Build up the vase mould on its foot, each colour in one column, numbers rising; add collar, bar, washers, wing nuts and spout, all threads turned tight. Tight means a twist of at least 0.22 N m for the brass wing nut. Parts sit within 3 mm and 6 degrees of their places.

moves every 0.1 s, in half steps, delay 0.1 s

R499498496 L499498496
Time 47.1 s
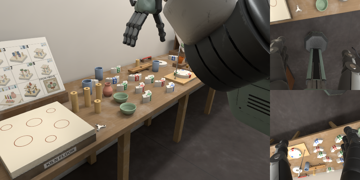C526 R599545487500600500418500442126t500425645i523574647m500574647r477574647e658454442 L515531421500600500582500557126t500576645i523426647m500426647r477426647e489448350

Rt500503500i500496500m500496500r500496500 L494494494500496500500t500496500i500504500m500504500r500504500
Rt500507500i500493500m500493500r500493500 L486486491500492500500t500493500i500508500m500508500r500508500e509484486
Rt500510500i500490500m500490500r500490500 L468486482500480500500t500490500i500510500m500510500r500510500e502484475
Rt500510500i500490500m500490500r500490500 L447494471500464500500t500489500i500510500m500510500r500510500e481498470
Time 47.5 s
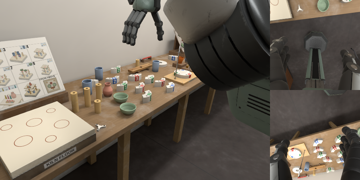C526 R599545487500600499419500442121t500429646i523568647m500568647r477568647e658454442 L513529420500600500579500561121t500571645i523432647m500432647r477432647e490447348

Rt500509499i500490499m500490499r500490499 L430506463500454500500t500491500i500510500m500510500r500510500
Rt500507499i500490499m500490499r500490499 L422512462500452500500t500492500i500510500m500510500r500510500
Rt500506500i500489500m500489500r500489500 L422518462500452500500t500494500i500511500m500511500r500511500e473506463
R501498498t500506500i500489500m500489500r500489500 L424520463499450502500t500494500i500511500m500511500r500511500e477506462
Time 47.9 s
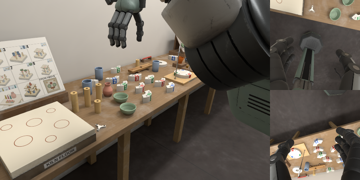C526 R599545486500600500419500442098t500440645i523555646m500555646r477555646e658454442 L497531413501600500553499585098t500560646i523445647m500445647r477445647e483448340

Rt500508500i500489500m500489500r500489500 L428520462499450502500t500493500i500511500m500511500r500511500e471516469
Rt500509500i500489500m500489500r500489500 L427524462499452502500t500492499i500511500m500511500r500511500e466524471
Rt500509500i500488500m500488500r500488500 L424526463499452502500t500491499i500512500m500512500r500512500e466526471
Rt500509500i500489500m500489500r500489500 L424526463500450500500t500491500i500512500m500512500r500512500e468526472
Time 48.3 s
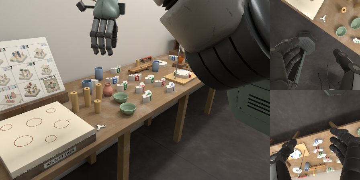C526 R599545486500600500418500442077t500447645i523542647m500542647r477542647e658454442 L481536405500600500519500598077t500553645i523458647m500458647r477458647e476451332

Rt500510500i500495500m500495500r500495500 L425524461500448500500t500490500i500505500m500505500r500505500
Rt500510500i500496500m500496500r500496500 L426522463499450502500t500490500i500505500m500505500r500505500
Rt500510500i500498500m500498500r500498500 L426524463499452502500t500490500
Rt500501500i500499500m500499500r500499500 L427526462499452502500t500490500
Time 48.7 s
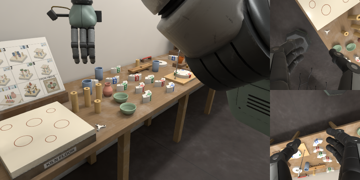C526 R599545486500600500419500442059t500457645i523534647m500534647r477534647e658454442 L464542398500600500480500598058t500542645i523466647m500466647r477466647e469457325

Rt500508498i500494499m500494499r500494499 L425524461499450502500t500496499i500504499m500504499r500504499
Rt500502499i500499500m500499500r500499500 L426524463499450502500t500487497i500508498m500508498r500508498
Rt500505500 L426524463501452503500t500498500i500500499m500500499r500500499e484522484
Rt500508499i500498500m500498500r500498500 L430524463502454501500t500496500i500501500m500501500r500501500e488518487
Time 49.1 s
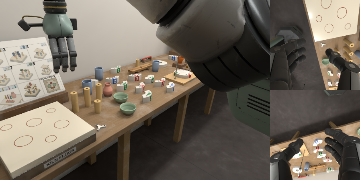C526 R599545486500600500419500442051t500463644i523531646m500531646r477531646e658454442 L447547390500600500445500584043t500532644i523472646m500472646r477472646e464463319

Rt500502500i500502500m500502500r500502500 L443516469500462500500t500502501i500496501m500496501r500496501e489518494
L462510480499474502500
Ri500502500m500502500r500502500 L480504491499486502500
hold
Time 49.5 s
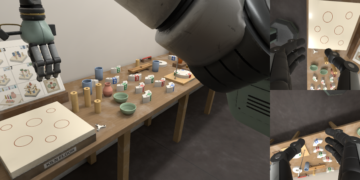C526 R599545486500600500419500442049t500466644i523532646m500532646r477532646e658454442 L436551385500600500426500567046t500533645i523469646m500469646r477469646e462467316

hold
hold
hold
hold
hold
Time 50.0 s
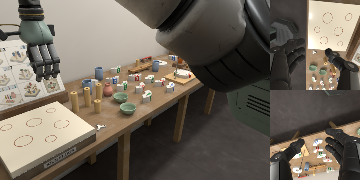C526 R599545486500600500419500442050t500466644i523533646m500533646r477533646e658454442 L436551385500600500426500567047t500533645i523469646m500469646r477469646e462467317

R503498497 L503498497
hold
hold
hold
R501498498 L501498498500498500500
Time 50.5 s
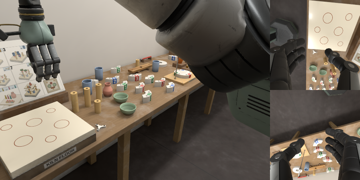C526 R599544486500600500419500442050t500466644i523533646m500533646r477533646e658454442 L436551385500600500426500567047t500533645i523469646m500469646r477469646e462467316

B501498500
B504494500
L504498499 B508488500
B512482499
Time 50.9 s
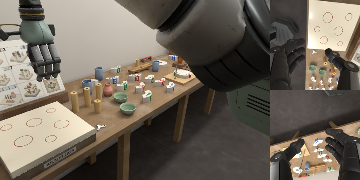C526 R600544487500600500419500442050t500466644i523533646m500533646r477533646e659454443 L436551386500600500425500566047t500533645i523469646m500469646r477469646e462467318

B515476499
B519470499
B523465499
B526461499
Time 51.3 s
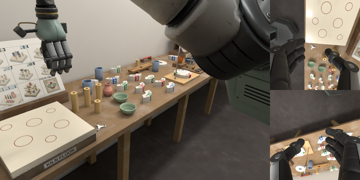C526 R605544500500600500418500442050t500466644i523533646m500533646r477533646e663454454 L442551399500600500425500566047t500533645i523469646m500469646r477469646e466467329

B528457499
B530453499
B533448498
B535446498
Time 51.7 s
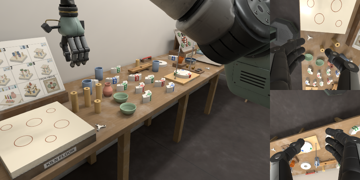C526 R614544522500600500418500443050t500466644i523533646m500533646r477533646e672454474 L451551421500600500425500567047t500533645i523469646m500469646r477469646e475467350

B537443498
B537443499
B539440498
B539440498
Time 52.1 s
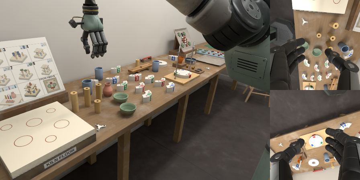C526 R627544550500600500418500443050t500465644i523533646m500533646r477533646e684454501 L463551450500600500426500567047t500533645i523469646m500469646r477469646e486467378

B538441498
B538442498
B538442498
B537443499
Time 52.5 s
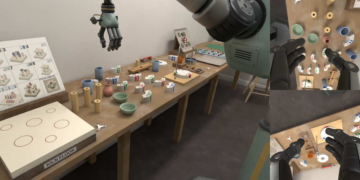C526 R640544579500600500417500444050t500465644i523533646m500533646r477533646e697454530 L475551480500600500426500568047t500533645i523469646m500469646r477469646e498467408

B534446499
B532450498
B530453498
B528457499
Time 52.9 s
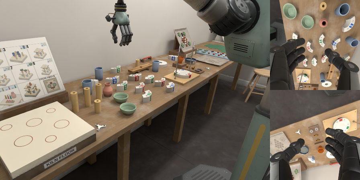C526 R651545602500600499417500444050t500465644i523533646m500533646r477533646e709454556 L485551504500600499427500568047t500533645i523469646m500469646r477469646e509467435

B525462499
B521467499
B518472499
B515477500
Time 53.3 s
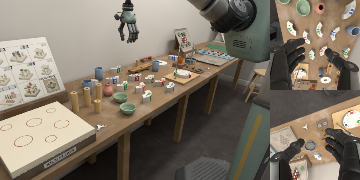C526 R660545621500600499417500444050t500465644i523533646m500533646r477533646e717454574 L494551524500600500427500568047t500533645i523469646m500469646r477469646e517467454

B511483500
B508488499
B504495499
hold
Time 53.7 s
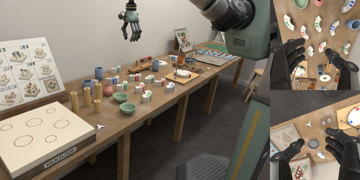C526 R664545630500600499417500444050t500465644i523533646m500533646r477533646e721454583 L498551533500600500427500568047t500533645i523469646m500469646r477469646e521467463

hold
hold
hold
hold
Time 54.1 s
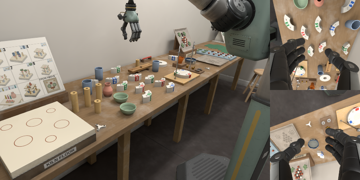C526 R663544629500600500417500444050t500465644i523533646m500533646r477533646e721454583 L497551532500600500427500568047t500533645i523469646m500469646r477469646e521467463

hold
hold
hold
L499498496
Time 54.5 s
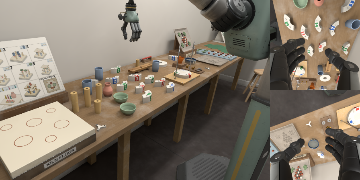C526 R664545630500600499417500444050t500465644i523533646m500533646r477533646e721454583 L497551533500600500427500568047t500533645i523469646m500469646r477469646e521467464

L498500495
L496522494
L492550493
L489574490
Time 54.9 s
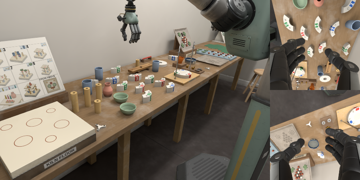C526 R664544630500600500417500444050t500465644i523533646m500533646r477533646e721454583 L497553532500600500427500568047t500533645i523468646m500469646r477469646e520468463

L487588489500502500500
L488594487e476556502
L488596487e474568501
L488594487e477568498
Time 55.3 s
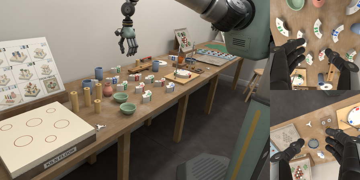C526 R663544630500600500417500444050t500465644i523533646m500533646r477533646e721454583 L493574530501600499427501569047t500533645i523468647m500468647r477468647e516478464

L489594490502502501500e480570502
L491590490e484568503
L491582488e489560507
L494560494
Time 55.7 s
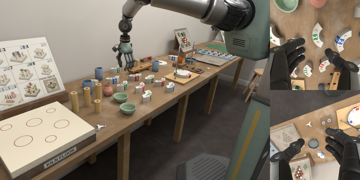C526 R663544630500600500417500444050t500465644i523533646m500533646r477533646e721454583 L490595528501600500428501569047t500533645i523468647m500468647r477468647e511493463

L496540494
L499516497
hold
hold
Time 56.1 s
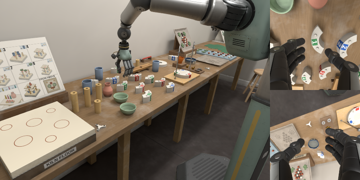C526 R663544630500600500417500444050t500465644i523533646m500533646r477533646e721454583 L489603528500600500428500569047t500533645i523468647m500468647r477468647e511499464

L503510499e499514504
L503526499e497528503
L501550496
L501568498500498500500
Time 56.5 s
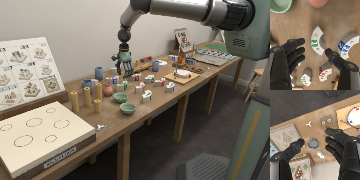C526 R663544630500600500417500444050t500465644i523533646m500533646r477533646e721454583 L489607528500600500428500569047t500533645i523468647m500468647r477468647e510502464

L501574498
L503566499
L503548499
L501530498
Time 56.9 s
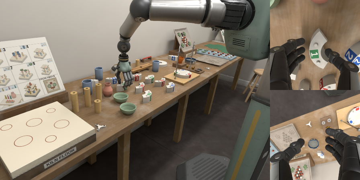C526 R663544630500600500417500444050t500465644i523533646m500533646r477533646e721454583 L489622528501600500427501569047t500533645i523468647m500468647r477468647e510510468

L503514499
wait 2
Lt500498500i500502500m500502500r500502500
Lt500495500i500505500m500505500r500505500
Lt500492500i500508500m500508500r500508500
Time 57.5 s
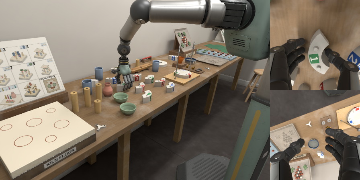C526 R663544630500600500417500444050t500465644i523533646m500533646r477533646e721454583 L489625528500600500427500569047t500533645i523469647m500469647r477469647e511512469

Lt500489500i500510500m500510500r500510500
Lt500496500i500502500m500502500r500502500
Lt500488496i500505498m500505498r500505498
Lt500478490i500509496m500510496r500509496
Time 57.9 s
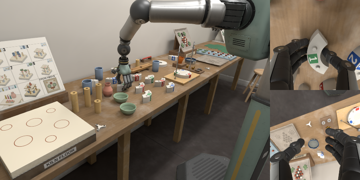C526 R663544630500600500417500444050t500465644i523533646m500533646r477533646e721454583 L489625528500600500427500569031t500525645i523477647m500477647r477477647e511512469

Lt500471486i500514495m500515495r500514495
Lm500517495
Lt500473487i500516495m500520493r500514496
Lm500521493
hold
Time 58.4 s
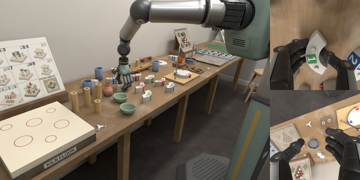C526 R663544630500600500417500444050t500465644i523533646m500533646r477533646e721454583 L489625528500600500427500569026t500521643i523479645m500476646r477481645e511512469

Lm500520494
L501494498
L501480498
L503462499
L504434501
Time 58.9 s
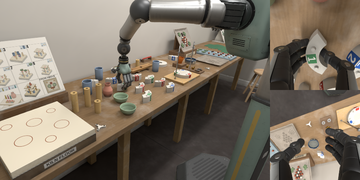C526 R663544630500600500417500444050t500465644i523533646m500533646r477533646e721454583 L489624527500600500427500569026t500521643i523479645m500476646r477481645e510511469

L506408502500504500500
L516398508500510500500e501452490
L528400516500516500500e504448499
L541404527500526500500
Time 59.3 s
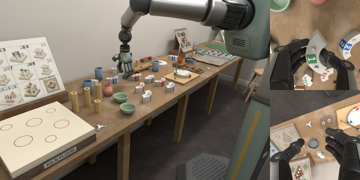C526 R663544630500600500417500444050t500465644i523533646m500533646r477533646e721454583 L491604529500600500431500572026t500521643i523479645m500476646r477481645e510503464

L556416534498536499500
L568428543498544499500
L575442545498550499500
L581450547501552498500
